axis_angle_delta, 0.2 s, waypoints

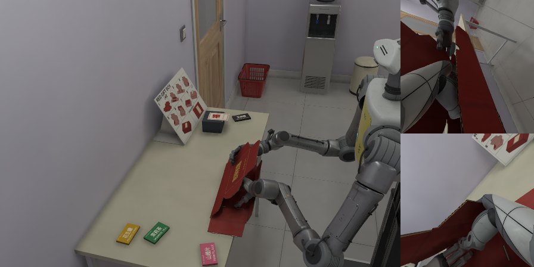R 603 -99 959, 18 98 -3, 98 -18 -13, 54, tips 13 16 134, 25 86 135, 6 86 135, -11 89 131. L 584 55 868, 60 6 -80, -23 97 -9, 80, tips 11 -3 133, 26 -99 135, 6 -99 135, -11 -99 131. Base. Camera 327 1319 2064, 26 -79 -55, -96 -28 -5

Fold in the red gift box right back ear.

right position: 1.7 0.1 0.8; rotation: 0.03 0.97 0.23 5.5; gripper: 5.4; thumb: 0.0 0.1 0.0; index: 0.0 -0.1 0.0; middle: 0.0 -0.2 0.0; ring: -0.1 -0.6 -0.1
left position: 0.0 0.1 -1.3; rotation: 0.41 0.90 0.15 1.1; gripper: 7.6; thumb: 0.1 -0.3 0.0; index: 0.4 -0.1 0.0; middle: 0.1 0.0 0.1; ring: 0.0 0.0 0.0
base: 0.0 -0.1 0.0
